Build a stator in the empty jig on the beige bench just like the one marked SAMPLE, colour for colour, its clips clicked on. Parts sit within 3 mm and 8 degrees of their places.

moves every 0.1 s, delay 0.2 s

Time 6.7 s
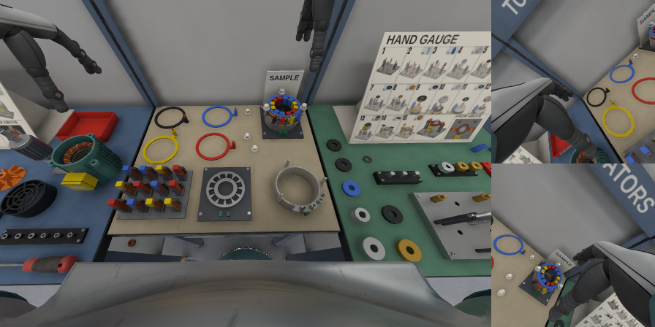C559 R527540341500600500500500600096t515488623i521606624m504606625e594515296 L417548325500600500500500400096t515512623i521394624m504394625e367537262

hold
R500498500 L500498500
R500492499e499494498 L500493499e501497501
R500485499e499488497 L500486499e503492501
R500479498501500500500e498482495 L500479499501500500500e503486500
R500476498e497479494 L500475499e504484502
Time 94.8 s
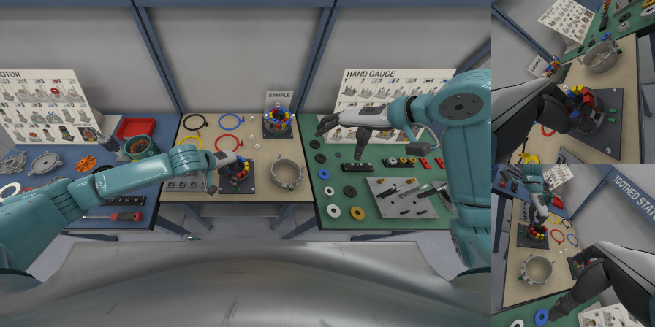C559 R561590322500600500429500571096t515488623i521606624m504606625e611584259 L482633324502600504432504427003t515467625i516444625m506455563e397585277

L496491497
L494492493501500499500
L495496494
hold
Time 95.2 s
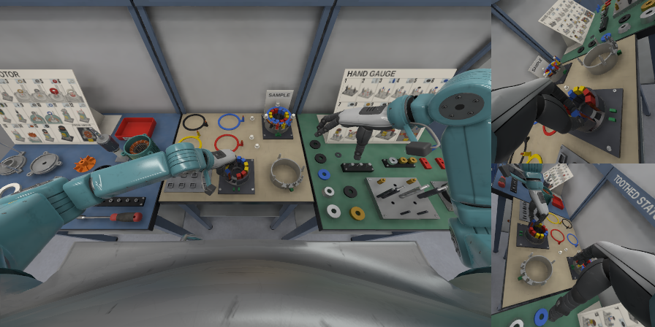C559 R561590322500600500429500571096t515488623i521606624m504606625e611584259 L480631322502600504432504427003t515467625i516443625m506455563e394583276

L500500500
hold
hold
hold
L504502503500500501500
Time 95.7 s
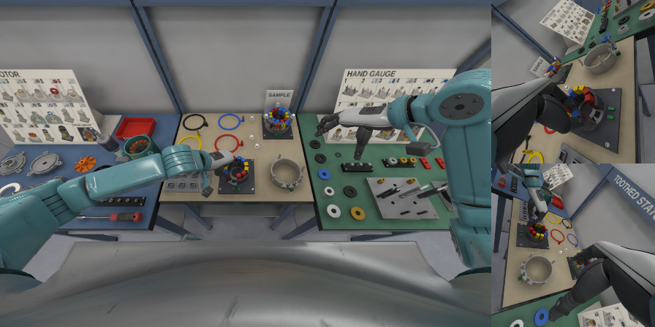C559 R561590322500600500429500571096t515488623i521606624m504606625e611584259 L480630321502600504432505427003t515467625i516443625m506455563e394583276

L507504506499500501500
L505505506499500501500
L502505503
L501505501
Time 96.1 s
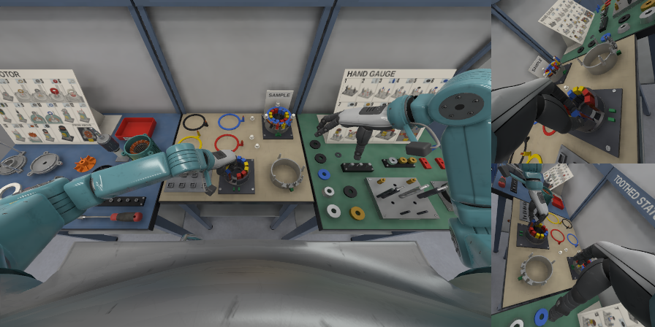C559 R561590322500600500429500571096t515488623i521606624m504606625e611584259 L482632323501600503432503427003t515467625i516443625m506455563e396584277

L500506500t501488496i502512496
L500507500
L500507500
L500504500
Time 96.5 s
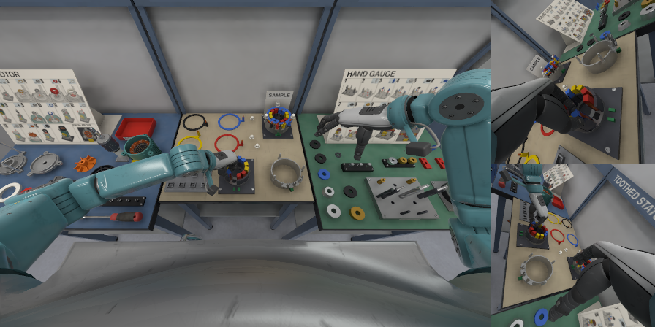C559 R561590322500600500429500571096t515488623i521606624m504606625e611584259 L482635323501600503432503427003t515467625i516443626m506455563e397585277

hold
hold
L500502500t500494498i501506498
Lt500499500i500500501
L500502500t500501500i500499500
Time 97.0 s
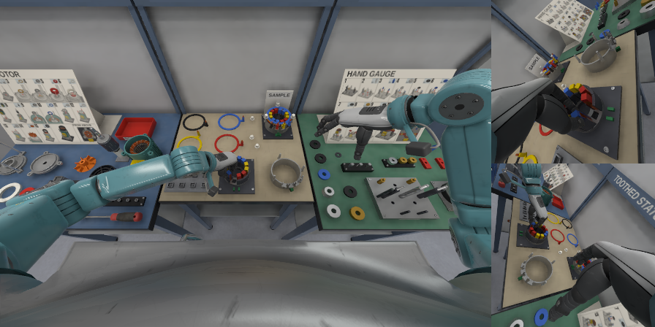C559 R561590322500600500429500571096t515488623i521606624m504606625e611584259 L482636323501600504432503427003t515468625i516444625m506455563e397585277

Lt500501500i500498500
L500497500t501502500i500498499
L499491500500502500500t500503500i499497500
L493481502500508500500t500508500i499490500m500502503
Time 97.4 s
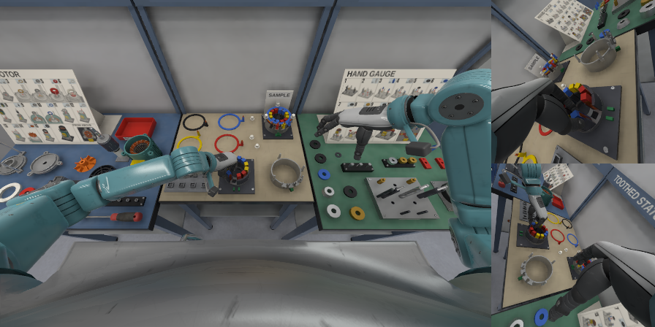C559 R561590322500600500429500571096t515488623i521606624m504606625e611584259 L482636323501600503432503427006t514470625i516442626m506455563e397585277

L486475504500516500500t500508500i499488500m500502505
L477483506499527500500t501505500m500501508
L471494508499534500500
L468500510499536500500m500500504e484464510
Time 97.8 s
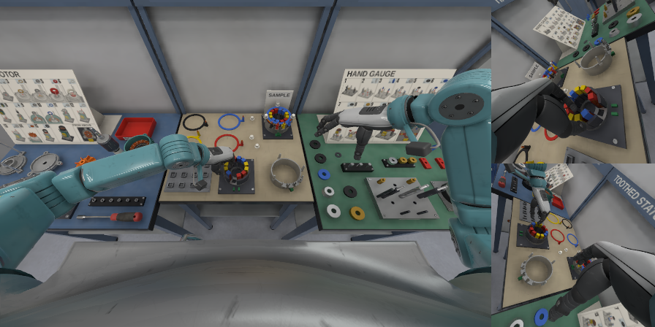C559 R561590322500600500429500571096t515488623i521606624m504606625e611584259 L476628325501600503417502445018t515477625i515430626m506457568e390576280

L469501510499535500500m500500502e492473510
L469500510499536500500m500500502
L468501509499537500500m500500502
L469500510500538500500m500500502
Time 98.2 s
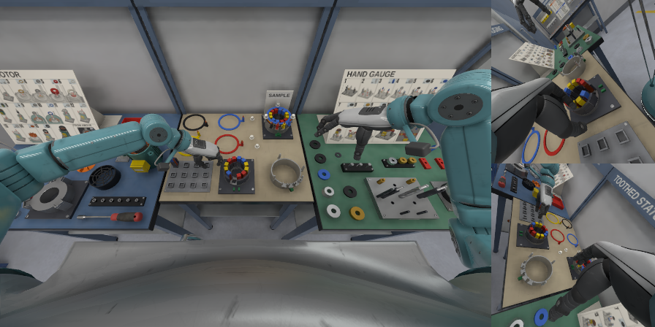C559 R561590322500600500429500571096t515488623i521606624m504606625e611584259 L463628329501600501400501493019t515477625i515429626m506457572e386565283

L469501510500539500500
L468502509499539501500
L468501509499539501500m500499501
L467501509500539502500
